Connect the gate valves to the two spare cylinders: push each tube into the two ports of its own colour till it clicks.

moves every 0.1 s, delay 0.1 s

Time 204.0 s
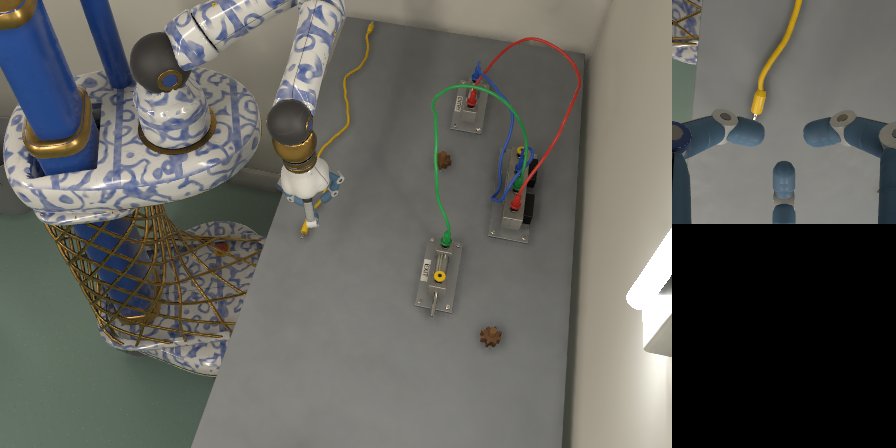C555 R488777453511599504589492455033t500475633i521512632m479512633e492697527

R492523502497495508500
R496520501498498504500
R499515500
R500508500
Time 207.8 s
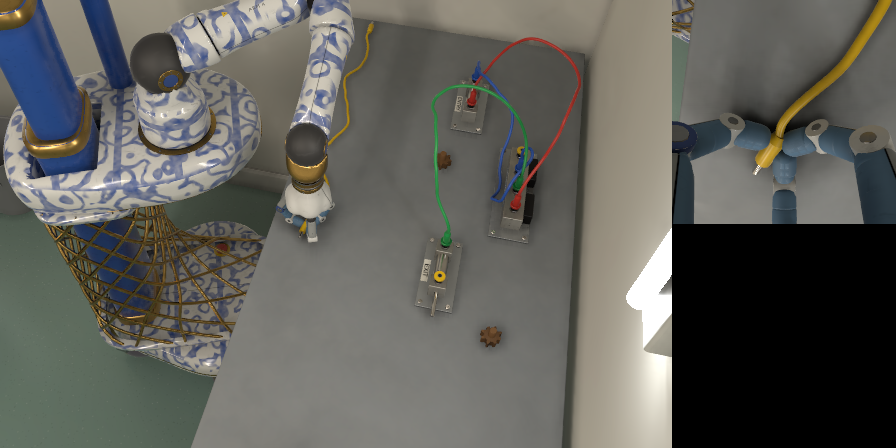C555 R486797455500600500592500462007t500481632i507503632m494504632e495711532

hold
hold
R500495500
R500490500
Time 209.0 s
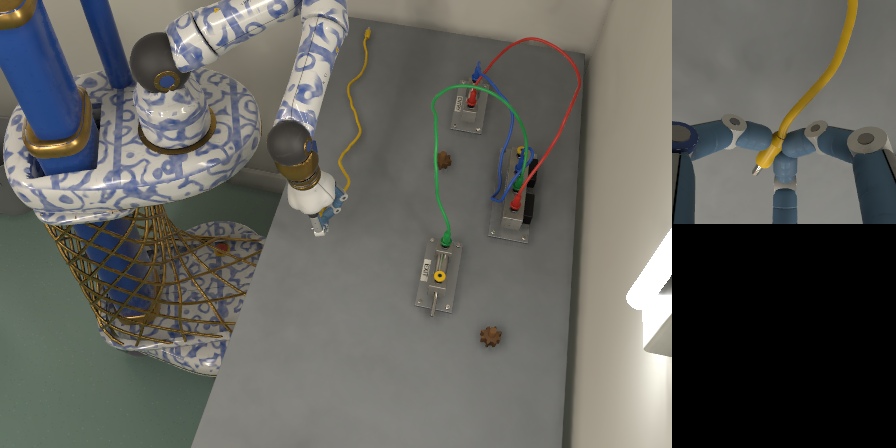C555 R495780448527596510581482445005t500481632i506503632m495504631e494695517

R529487478513518473500e496486454
R529488478513518473500e495488457
R530488478513519473500e494492461
R530487479512519473500e494495465
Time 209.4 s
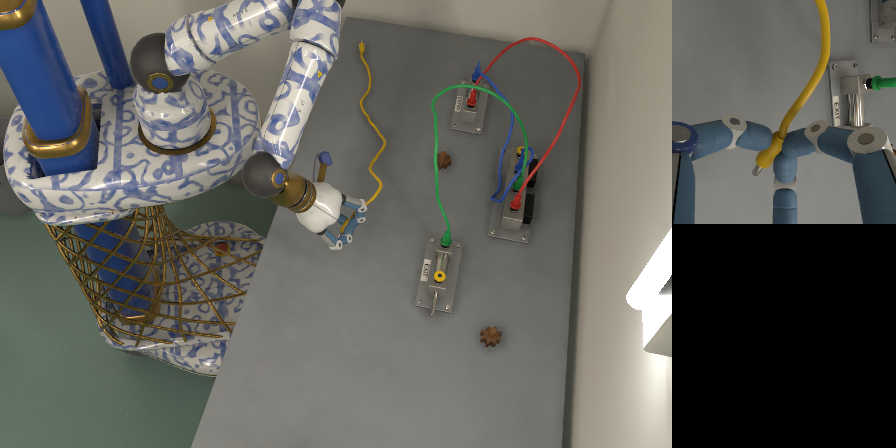C555 R509774439563576514554469422005t500481632i506503632m495504631e492690499

R529488480512519474500e495499469
R530488480512519474500e496502472
R531489480512519473500e497505475
R531489480512518473500e498507478
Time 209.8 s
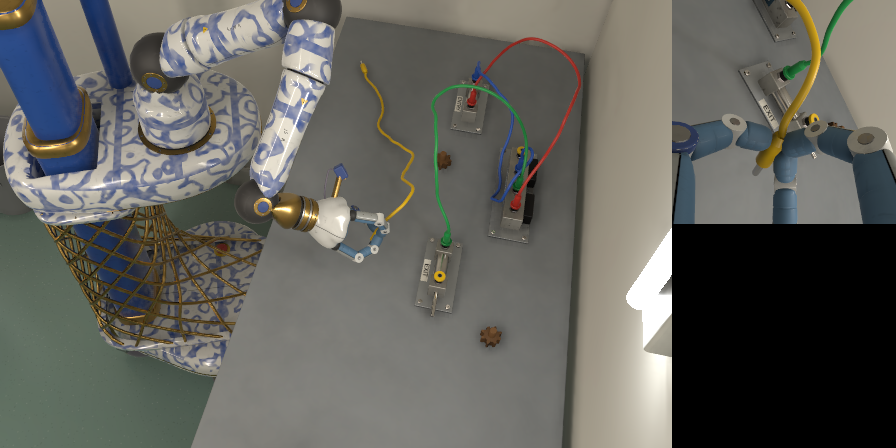C555 R522768429589545503519470407005t500481632i506503632m495504631e489688486

R531491481512517475500e500510482
R532493482511517477500
R532498484509514481500
R530504487507510486500
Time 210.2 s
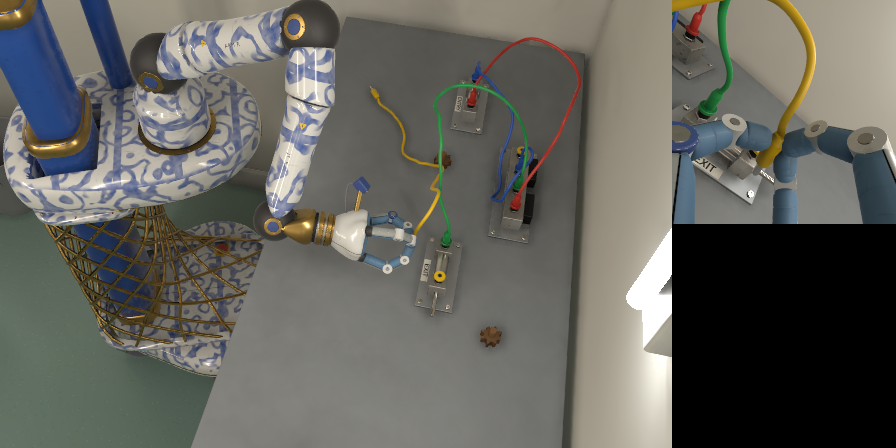C555 R535763420598511485486485402005t500481632i506503632m495504631e489692478

R526509491505506492500
R520512495502504496500
R513512497
R506509499
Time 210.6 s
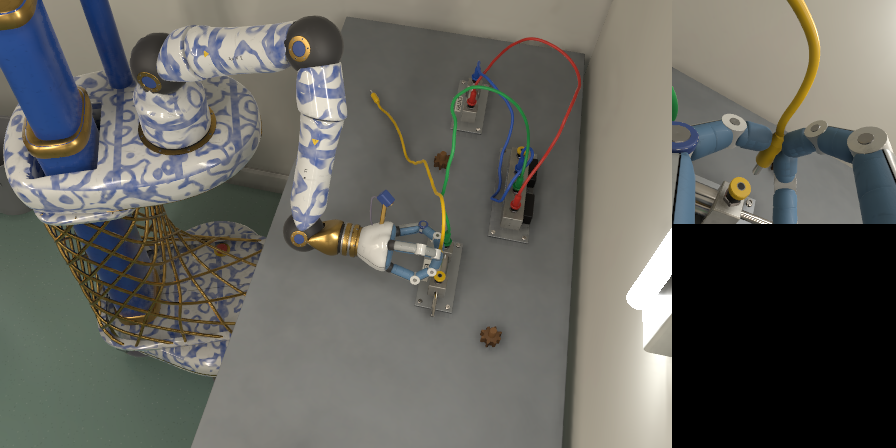C555 R546765415597499475475494403005t500481632i506503632m495504631e490697474

hold
hold
hold
hold
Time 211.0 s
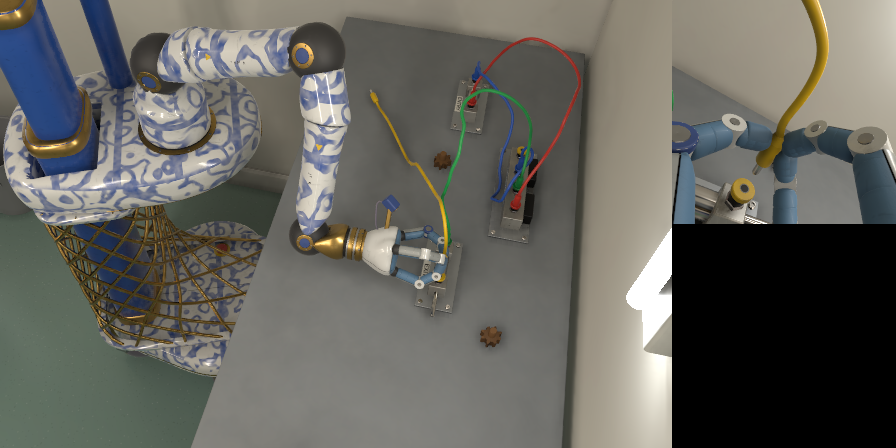C555 R547767415597499474474494404005t500481632i506503632m495504631e491699474

R501500500
hold
R500500500
hold
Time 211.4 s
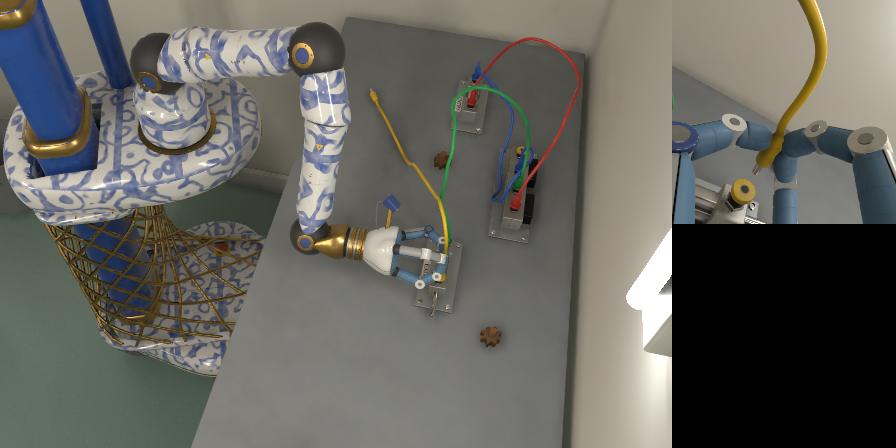C555 R547767415597499474474494404005t500481632i506503632m495504631e491699474

hold
hold
hold
hold
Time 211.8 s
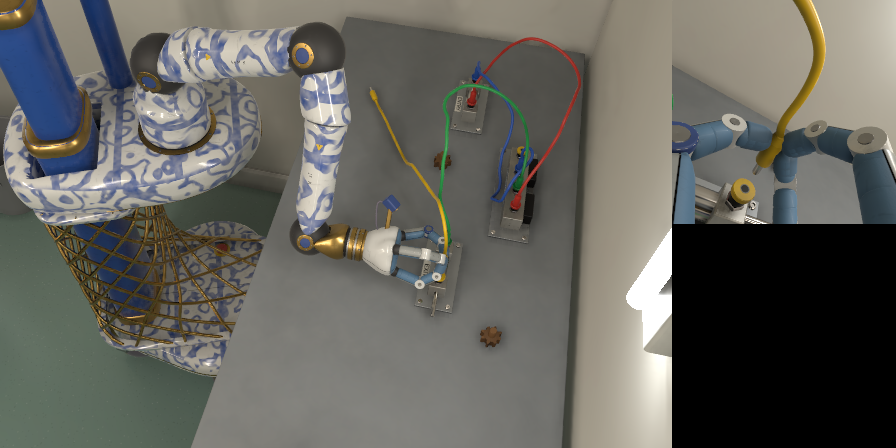C555 R547767415597499474474494404005t500481632i506503632m495504631e491699474

hold
hold
hold
hold
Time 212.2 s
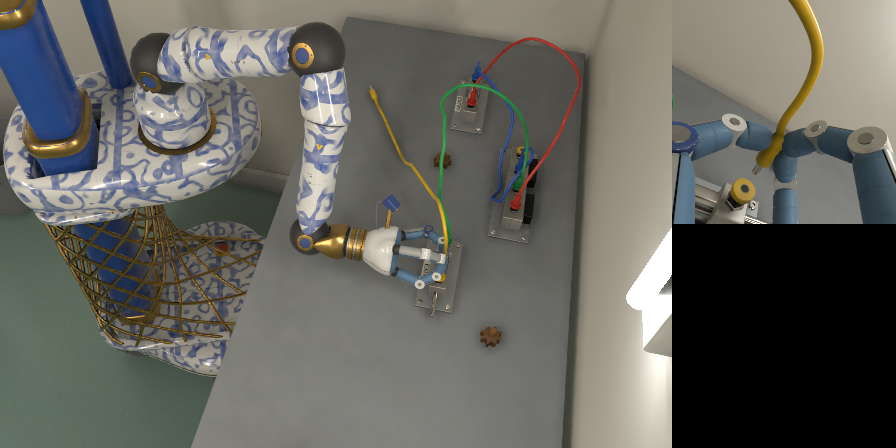C555 R547767415597499474474494404005t500481632i506503632m495504631e491699474

hold
hold
hold
hold
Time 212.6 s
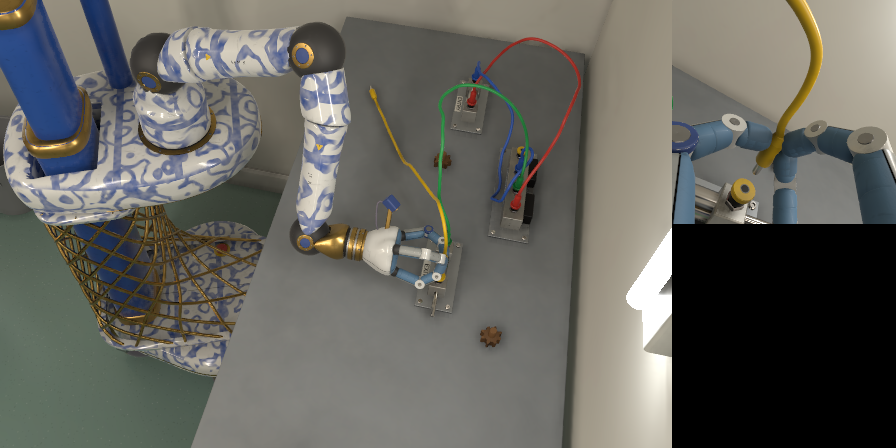C555 R547767415597499474474494404005t500481632i506503632m495504631e491699474

R499507499504500500500e502506499
R499514497507500500500
R499513497
R499508499502500500500
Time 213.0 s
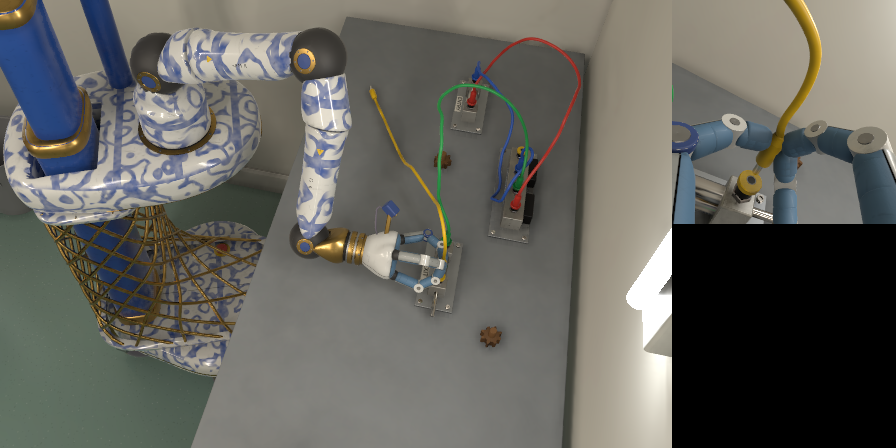C555 R547771414597500474474500403005t500481632i506503632m495504631e492702473

R499507501
R500507500
R500505500
hold
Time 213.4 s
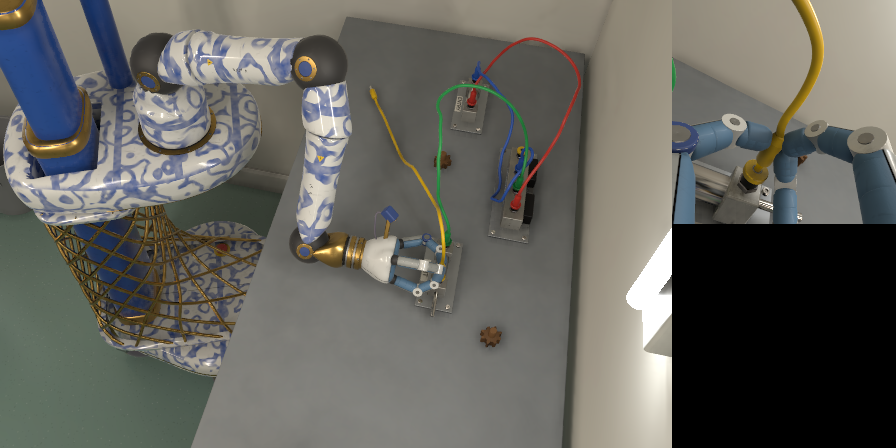C555 R547773414597500475475500403005t500481632i506503632m495504631e492704472

hold
Rt500516491i481489483m517489484
R500501500
hold
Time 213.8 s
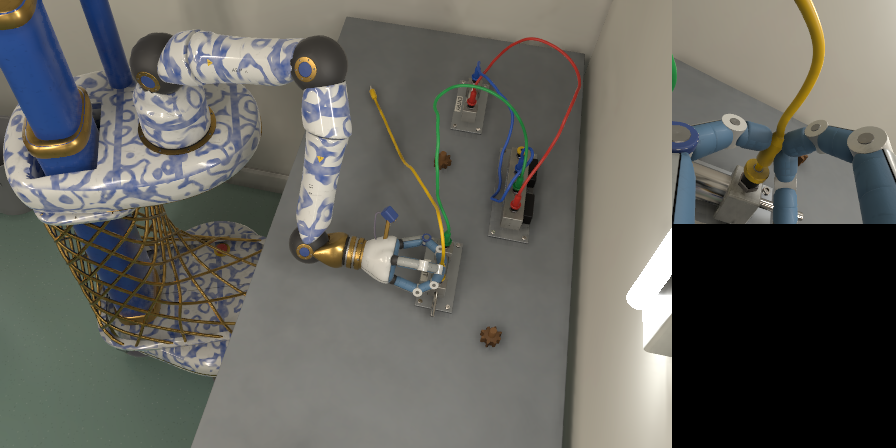C555 R547774414597500475475500403005t500482632i506503632m495504632e492704472

hold
R500503500t500519487i478487477m520487478
R500506500t500526479i471483463m527482464
R500509500t500527477i470482460m528482461
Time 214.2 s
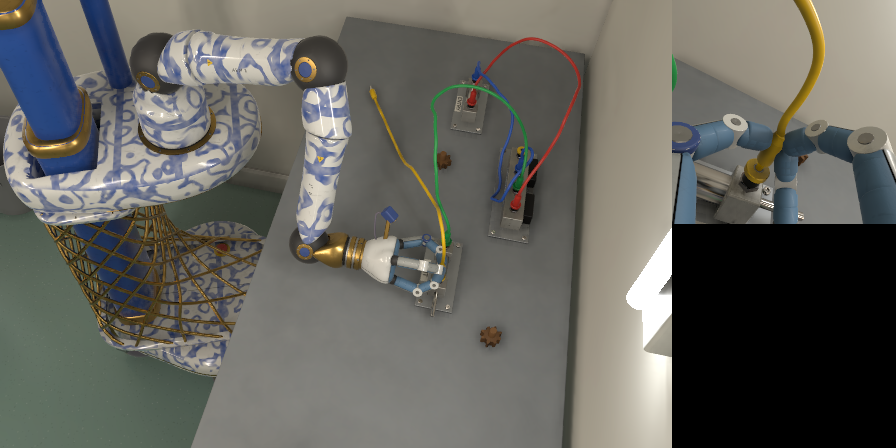C555 R547774414597500475475500403005t500482632i506503632m496504632e492704471

R500510500i469482460
R500512500m528482461
R500514499
R500514499
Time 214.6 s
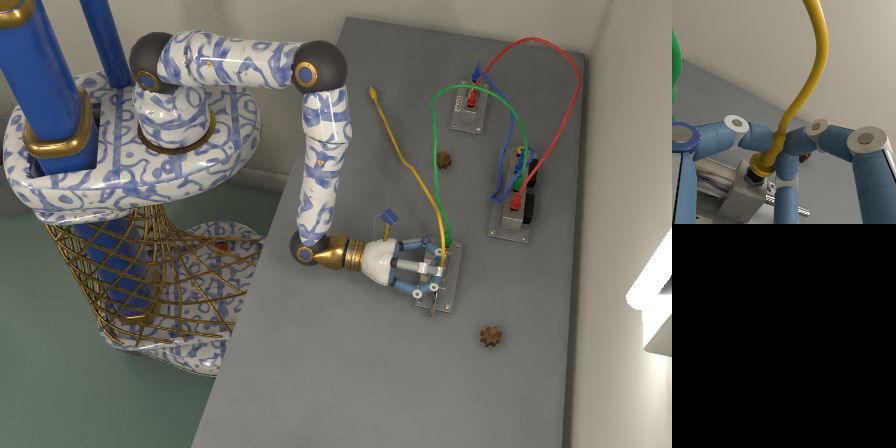C555 R547776414597500475475501403004t500483632i507504632m497505632e492706471

R500513500t500527477i468482459m528481460
R500513500
R500513500
Rt500528477i466481458m528481459
hold
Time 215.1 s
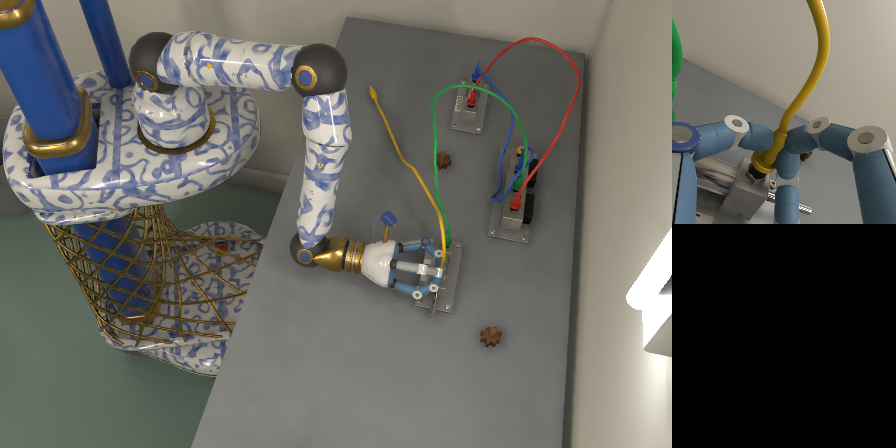C555 R547777414597499475475501403004t500483632i508503633m498504633e492708470

R500511500
R500506500t500528476i465481456m528481457
R500501500
R500499500
R500497500
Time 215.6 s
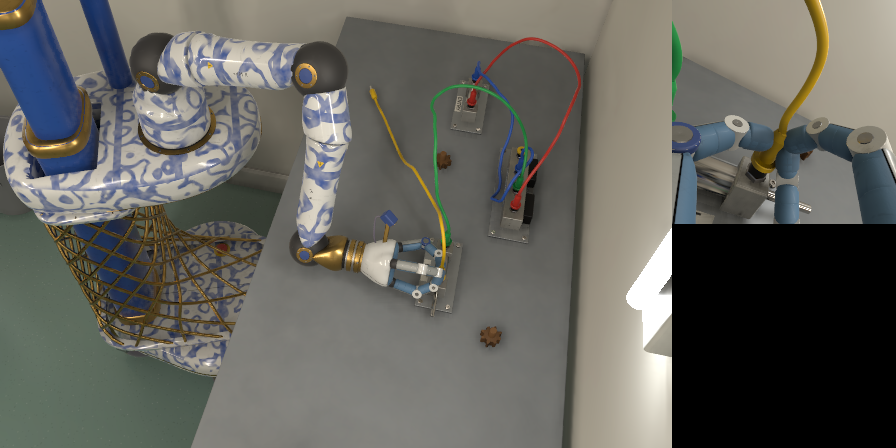C555 R547777414597501474474501403004t500483632i507503633m498504633e492707470

hold
hold
hold
hold
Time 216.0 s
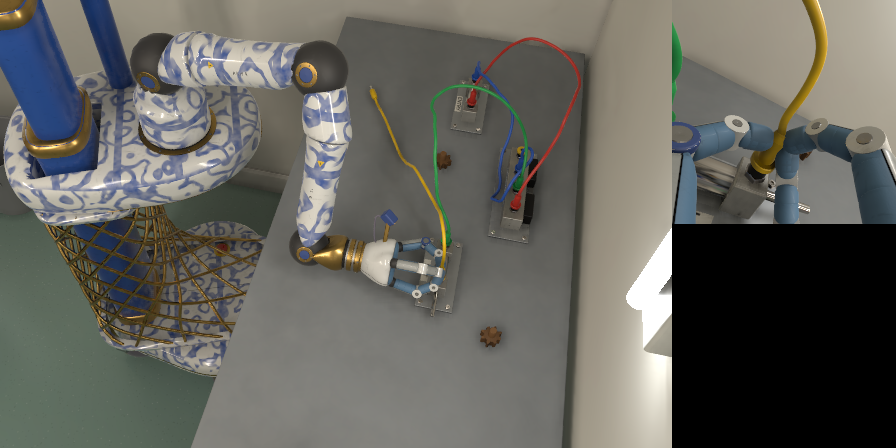C555 R547776414597501474474501403004t500483633i507503633m497504633e492706471

R500499500t500528478i467482457m528481458
R500500500t500523484i473485470m522485471
R499501500t500511494i491495490m505495490
R498500500t500501499i506504498m490503498
R496500501t500500499i509505499m489504500e501501502
R492498502t500505499i506503500m493501501e501499503
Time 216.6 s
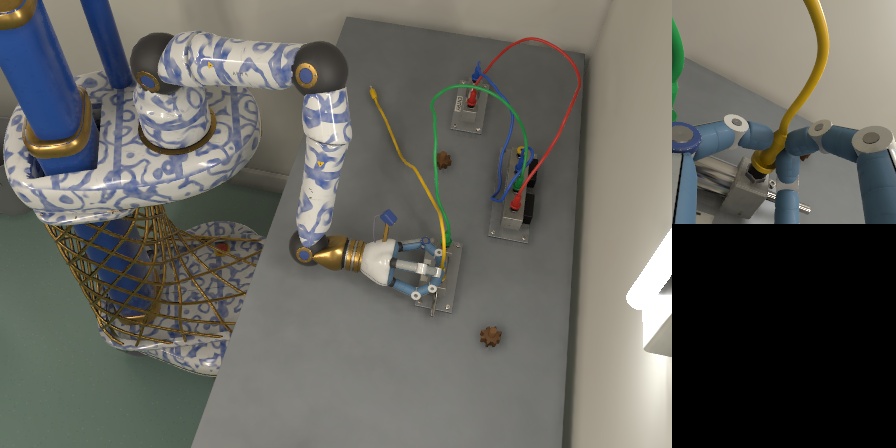C555 R547776414597500475475500403009t500482633i509506632m493507631e492706470

R486494505501501501500t500500499i508504501m491503501
R484489510503502503500t500493499i508505500m490505500
R484484520506504506500t500491500i507504500
R487479529510507509500m495503500
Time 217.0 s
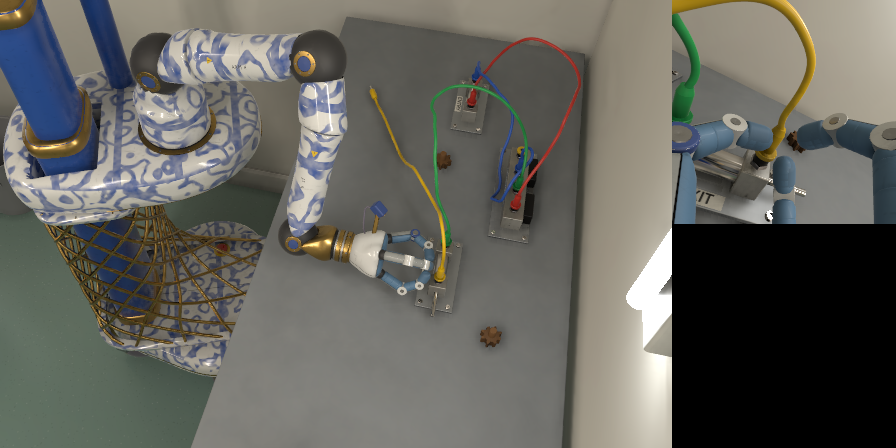C555 R541773417596504472472502404026t500480632i518511632m482511632e492702472

R493475540515512513500e475433548
R498474548518515516500e459424558
R499474556520516518500e441424559
R498477559521516519500e430434551
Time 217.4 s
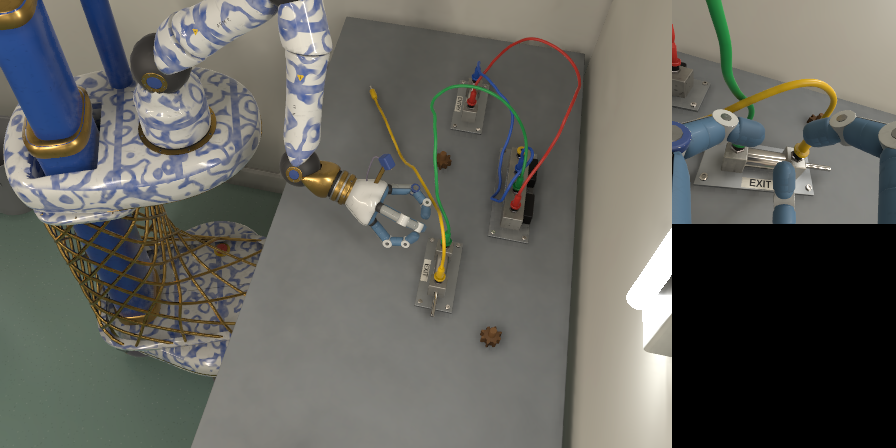C555 R538764434587529459454516413033t500476632i521512632m479512632e482676491

R495481561521517519500e431450543
R493486561521516518500e442468540
R494491555518513515500e460484538
R494497546514510513500e478498544
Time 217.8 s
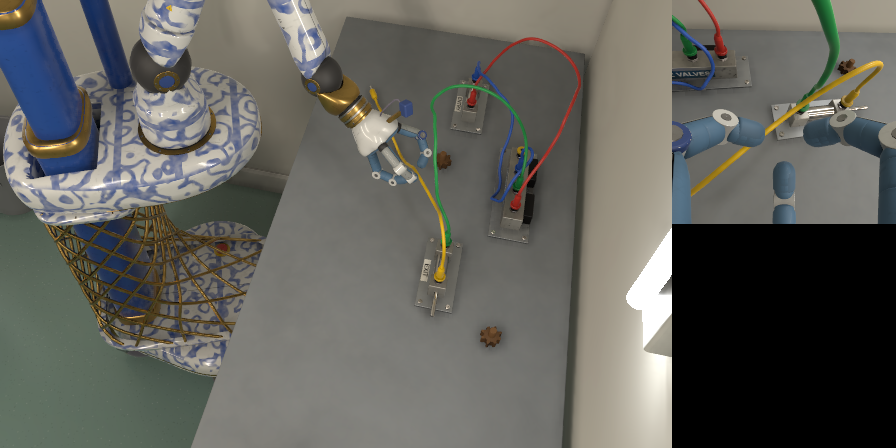C555 R535758459566561456431526433033t500476632i521512632m479512632e455655510

R495499541512509512500
R495499547513510511500
R495497558515511512500
R493499564515513513500e490544576
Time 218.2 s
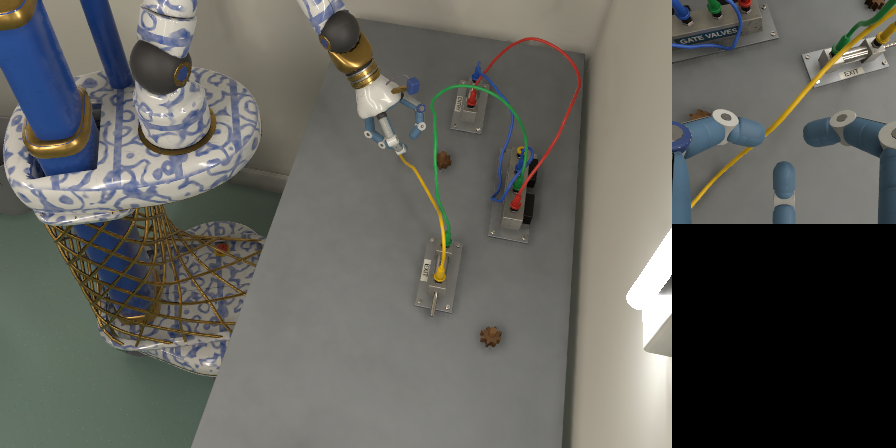C555 R532758479548579462418526449033t500476632i521512632m479512632e449659536

R490504563514513513500e492535549
R489510560514512513500e495525530
R490513561514511513500
R491515560514511512500e501518516
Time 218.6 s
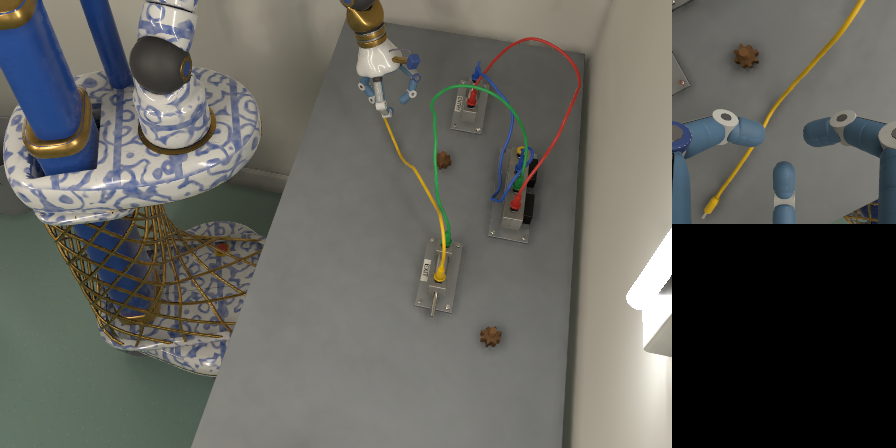C555 R528761506528593475407519469033t500476632i521512632m479512632e445674560

R491517560513510512500e503517514
R492520559512509511500e505515510
R492522556512509510500e506512507
R493526548510508508500
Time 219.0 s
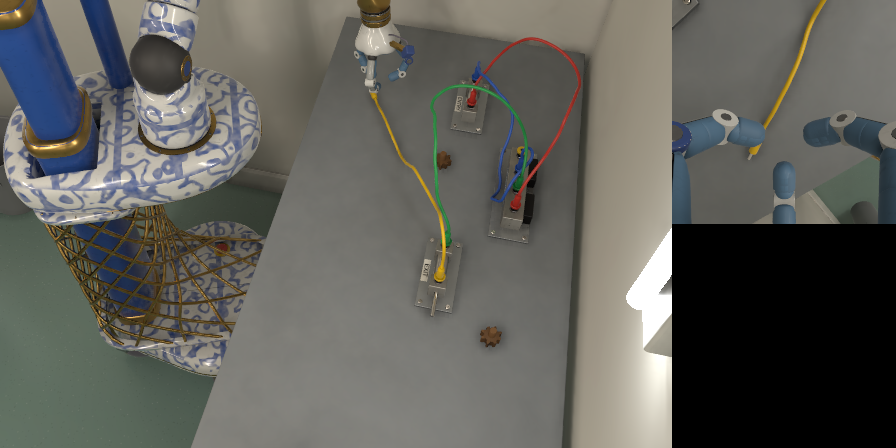C555 R524769532510599490401508485033t500476632i521512632m479512632e446681566

R495530538508506507500
R498531525506504505500
R499529514504502502500
R499524506
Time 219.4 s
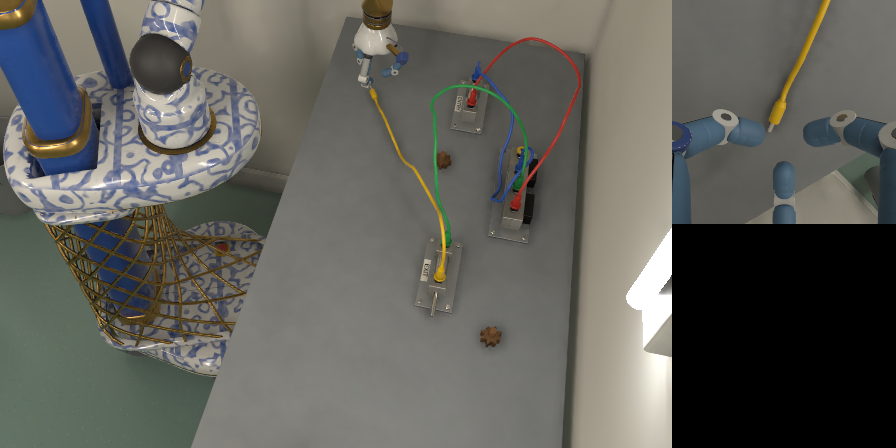C555 R522781547500600499400500493033t500476632i521512632m479512632e449686568

R500516501501500500500
R500509500
hold
hold
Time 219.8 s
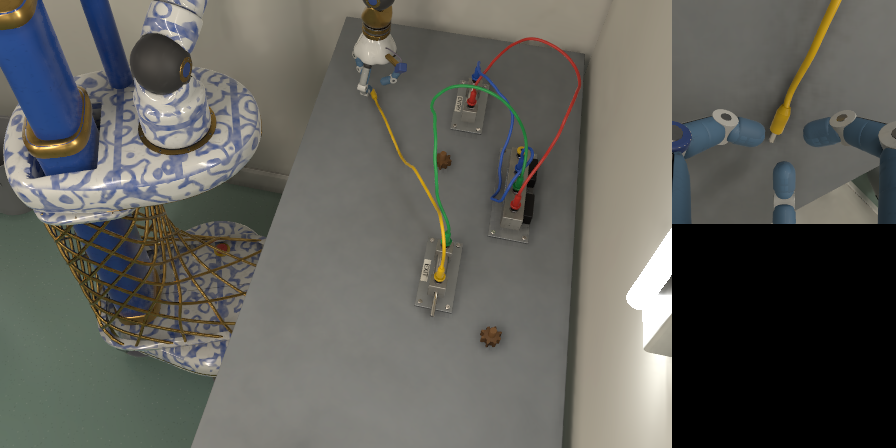C555 R522787548500600500400500493033t500476632i521512632m479512632e452689569

hold
R500507498
R499514497500499500500
R499521497
